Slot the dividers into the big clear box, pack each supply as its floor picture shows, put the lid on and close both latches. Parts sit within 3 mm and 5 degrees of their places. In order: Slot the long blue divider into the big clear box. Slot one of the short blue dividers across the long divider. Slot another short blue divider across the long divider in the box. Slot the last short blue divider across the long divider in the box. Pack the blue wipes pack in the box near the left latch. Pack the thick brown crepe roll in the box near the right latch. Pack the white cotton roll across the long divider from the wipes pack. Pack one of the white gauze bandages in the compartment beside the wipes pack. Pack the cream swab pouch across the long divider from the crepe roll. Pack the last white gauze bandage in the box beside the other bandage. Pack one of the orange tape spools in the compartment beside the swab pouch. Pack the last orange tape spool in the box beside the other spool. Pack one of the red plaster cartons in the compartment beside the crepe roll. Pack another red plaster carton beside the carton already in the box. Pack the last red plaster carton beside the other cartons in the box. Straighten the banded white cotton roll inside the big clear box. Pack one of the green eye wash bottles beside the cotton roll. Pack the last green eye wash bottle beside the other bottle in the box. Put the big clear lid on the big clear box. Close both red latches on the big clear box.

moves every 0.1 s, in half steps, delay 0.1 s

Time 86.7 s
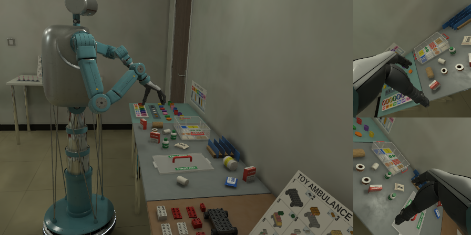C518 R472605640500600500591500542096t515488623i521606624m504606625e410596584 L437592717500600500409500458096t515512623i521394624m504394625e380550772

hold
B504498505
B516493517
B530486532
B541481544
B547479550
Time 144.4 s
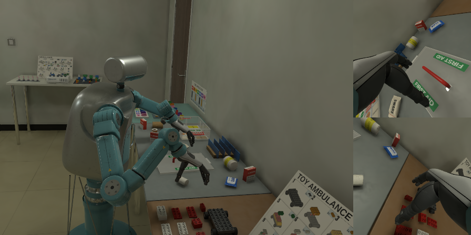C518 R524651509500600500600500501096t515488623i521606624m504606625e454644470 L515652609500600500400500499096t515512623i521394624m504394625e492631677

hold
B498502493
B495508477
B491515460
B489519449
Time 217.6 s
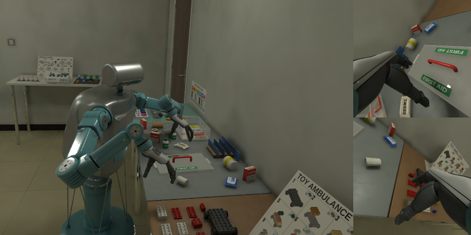C518 R490649508500600500598500481096t515488623i521606624m504606625e409639488 L513649621500600499402500519096t515512623i521394624m504394625e507628691

B498506500
B494518499
B491528499
B490530499
B493521499
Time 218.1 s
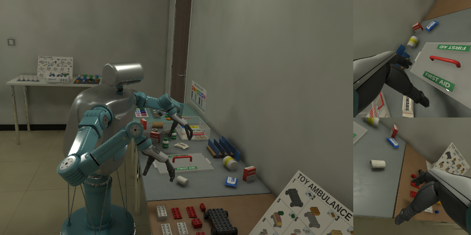C518 R489649517500600500598500481096t515488623i521606624m504606625e407639498 L512649629500600499402500520096t515512623i521394624m504394625e506628701

hold
hold
hold
hold
hold
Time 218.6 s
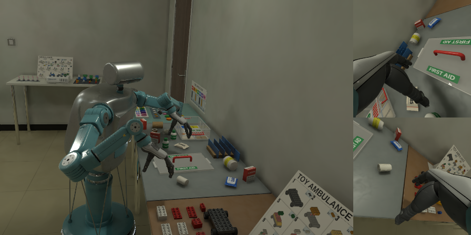C518 R488649520500600500598500480096t515488623i521606624m504606625e407639500 L512649633500600499402500520096t515512623i521394624m504394625e506628703

hold
hold
B496507501
B489518502
B484525503
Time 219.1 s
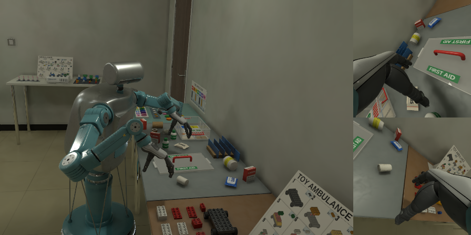C518 R488650522500600500598500480096t515488623i521606624m504606625e406639504 L511649634500600500402500520096t515512623i521394624m504394625e504628707

B485524503
B492514501
hold
hold
hold
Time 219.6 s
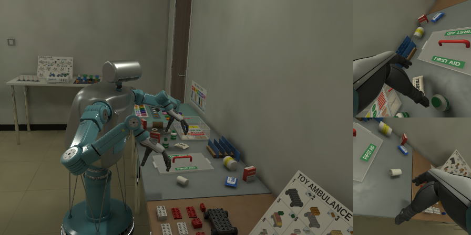C518 R485649532500600500598500481096t515488623i521606624m504606625e404639511 L508649644500600500402500519096t515512623i521394624m504394625e501628715

hold
hold
hold
B500501502
B500507510
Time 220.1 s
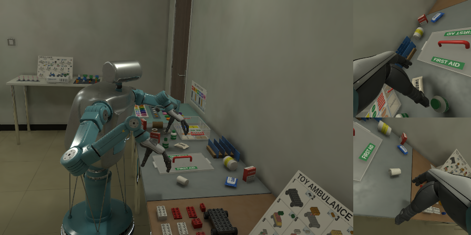C518 R485649532500600500598500481096t515488623i521606624m504606625e404639511 L508649644500600500402500519096t515512623i521394624m504394625e501628715

B499516522
B498526535
B497534547
B496541557
B495546565
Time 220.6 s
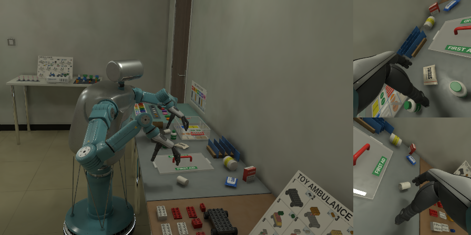C518 R500649557500600500600500493096t515488623i521606624m504606625e425639530 L509649672500600500400500507096t515512623i521394624m504394625e491628746

B494549570
B494551573
B494552574
B495551572
B495548568
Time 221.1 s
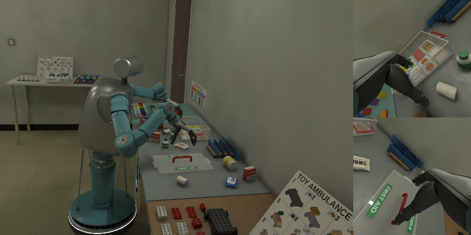C518 R521649625500600499597500523096t515488623i521606624m504606625e456638573 L495649737500600499403500477096t515512623i521394624m504394625e460628799

B495543561
B496537552
B498529542
B499521530
B499512517
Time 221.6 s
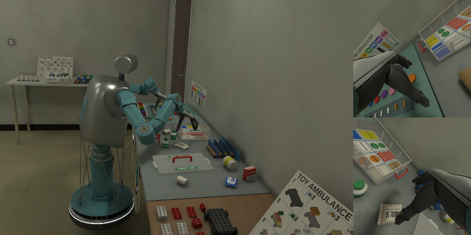C518 R524649667500600499592500540096t515488623i521606624m504606625e469638606 L478649773500600499408500460096t515512623i521394624m504394625e431628828

hold
hold
hold
hold
hold
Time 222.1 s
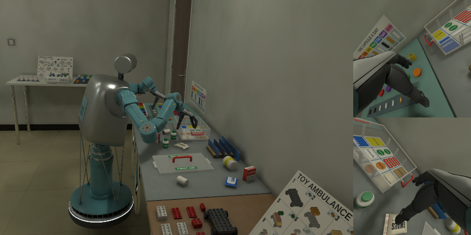C518 R523649671500600500591500542096t515488623i521606624m504606625e470639607 L476649776500600499409500458096t515512623i521394624m504394625e430628829

hold
hold
B495498508
B486493524
B476488542
B469485553
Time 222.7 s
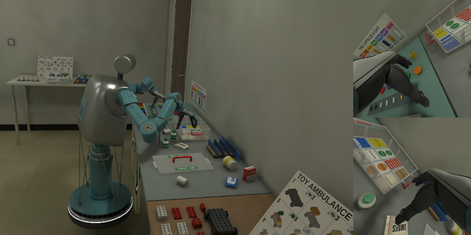C518 R522649676500600500588500548096t515488623i521606624m504606625e472639609 L468649778500600499412500452096t515512623i521394624m504394625e417628828

B468484554
B472486547
B481491533
B492496514
hold
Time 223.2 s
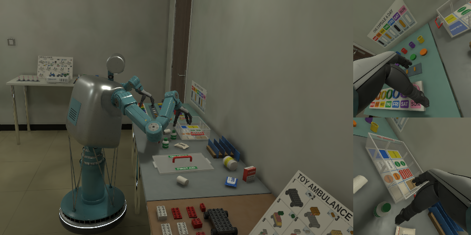C518 R516649686500600500580500560096t515488623i521606624m504606625e477638613 L447649779501600499420500440096t515512623i521394624m504394625e390628821

hold
hold
hold
hold
hold
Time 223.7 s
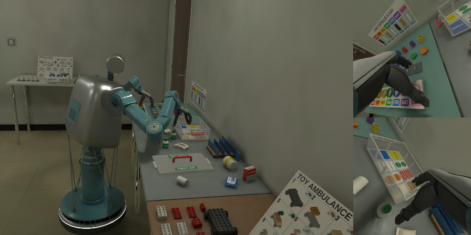C518 R517649686500600500580500560096t515488623i521606624m504606625e477639613 L448649779500600499420500440096t515512623i521394624m504394625e391628821

B499496495
B497485481
B494471463
B491460450
B490457446
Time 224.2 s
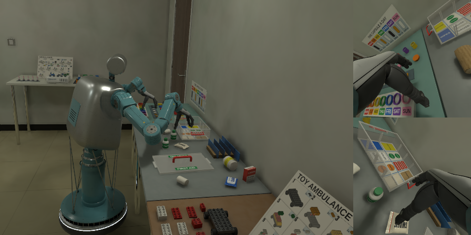C518 R520649661500600500585500552096t515488623i521606624m504606625e474638592 L461649760500600499414500448096t515512623i521394624m504394625e409628808

B491461451
B494472463
B497487482
hold
hold
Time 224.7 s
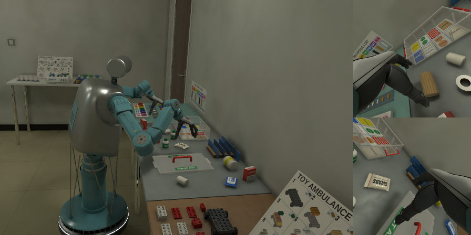C518 R520649633500600500591500542096t515488623i521606624m504606625e467639568 L473649738500600500409500458096t515512623i521394624m504394625e427628790

hold
hold
hold
hold
R500498500 L500496500
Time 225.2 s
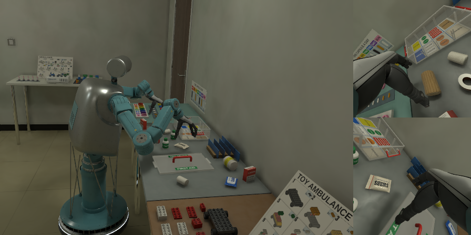C518 R521649633500600500591500542096t515488623i521606624m504606625e467639569 L473649738500600499409500458096t515512623i521394624m504394625e426628791

R498486499e496478494 L498486499e496486499
R498468499e493456489 L498468499501500498500e489474494
R498452499501500498500e491438489 L496454499e487468489
R498446499e495432490 L498446499e489468484
R500450500e494436492 L500450500e488468485
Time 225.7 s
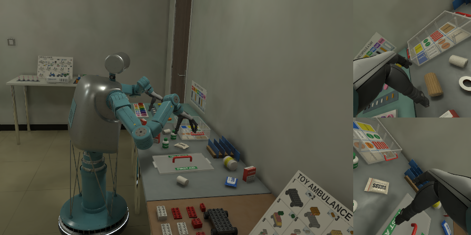C518 R520638633501600500591499542096t515488623i521606624m504606625e466626567 L473638737501600500409501458096t515512623i521394624m504394625e424621789

R500454500e496442494 L500454500e487466487
R500460500e495448496 L500460500e487470487
R500462500e494452498 L502462501e487474487
R502464501e494454498 L502464501e485476487
R502462501e496454499 L502462501e485474487
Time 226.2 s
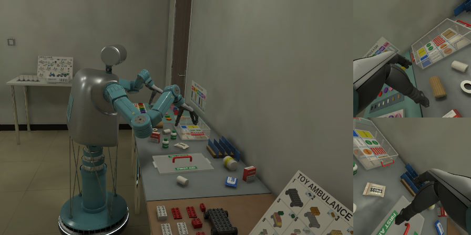C518 R520628633501600500591499542096t515488623i521606624m504606625e465612566 L473628738501600500409501458096t515512623i521394624m504394625e421614785

R502468501e494456500 L500468500e485474489
R502482501499500502500e494466498 L502482501499500502500e484480490
Re496482499 Le491494495
hold
hold
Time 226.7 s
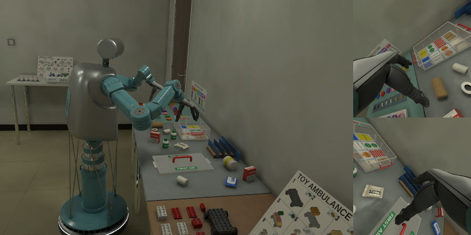C518 R521625633500600500591500542096t515488623i521606624m504606625e464605566 L473624738500600499409499458096t515512623i521394624m504394625e418610783

hold
hold
B502503504
L500500500 B508512517
B517525535
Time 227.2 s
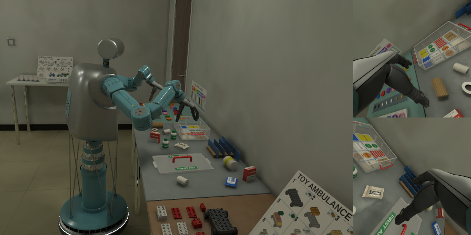C518 R522624641500600500589500545096t515488623i521606624m504606625e466605570 L471623744500600500411500455096t515512623i521394624m504394625e416610786

B524535549
B526539555
R499500502 B524536551
B518527538
B509513519
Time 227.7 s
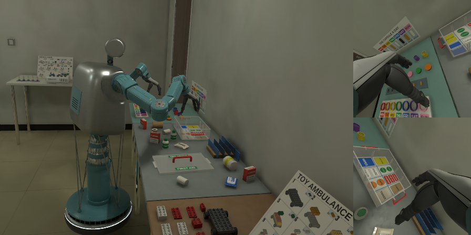C518 R527624688500600499580500560096t515488623i521606624m504606625e485605610 L460624781500600499420499440096t515512623i521394624m504394625e397610814

hold
hold
hold
hold
hold
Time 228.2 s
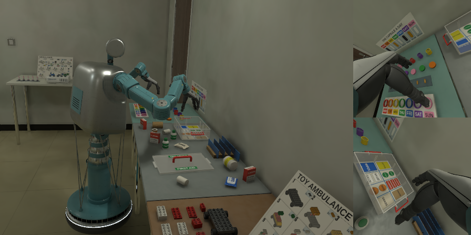C518 R527624689500600500580500560096t515488623i521606624m504606625e486605612 L459624782500600499420500440096t515512623i521394624m504394625e396610815

hold
hold
hold
B499499500
B496492500
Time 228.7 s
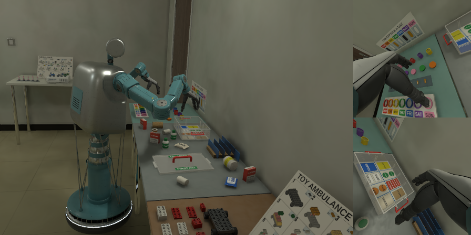C518 R527624689500600500580500560096t515488623i521606624m504606625e486605611 L459624782500600499420500440096t515512623i521394624m504394625e396610815

B491481500
B486469501
B482459501
B478451501
B475446501
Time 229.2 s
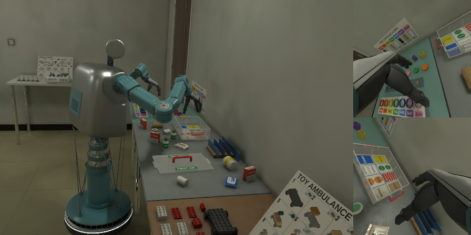C518 R532624670500600499580500560096t515488623i521606624m504606625e490605592 L463624763500600499420500440096t515512623i521394624m504394625e400610795

B474444501
B475444501
B476447501
B479453501
B482461501
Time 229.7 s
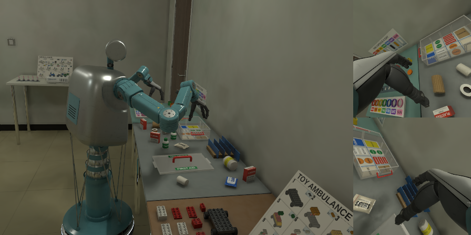C518 R539624636500600500579500561096t515488623i521606624m504606625e498605561 L471624728500600500420500439096t515512623i521394624m504394625e407610763

B486470500
B491481500
hold
hold
hold
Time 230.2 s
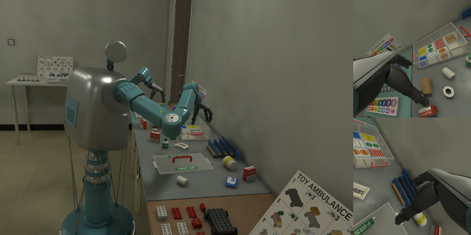C518 R541624629500600500579500561096t515488623i521606624m504606625e500605551 L472624721500600499420500439096t515512623i521394624m504394625e409610754

hold
hold
hold
hold
hold
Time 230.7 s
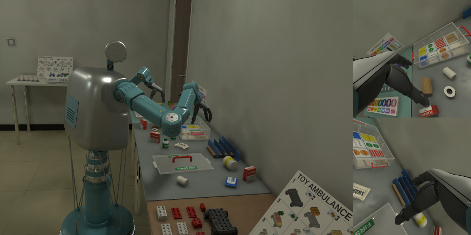C518 R541624630500600500579500561096t515488623i521606624m504606625e500605551 L472624722500600499420500439096t515512623i521394624m504394625e409610754

hold
B498496500
B493486498
B487476497
B485473497
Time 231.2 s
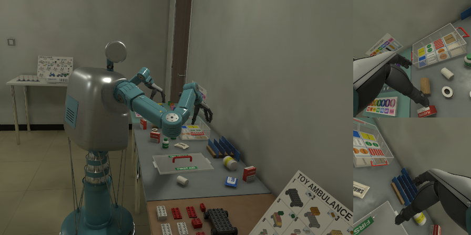C518 R542624620500600500580500560096t515488623i521606624m504606625e501605545 L474624713500600499420500440096t515512623i521394624m504394625e410610748

B489480498
hold
hold
hold
hold
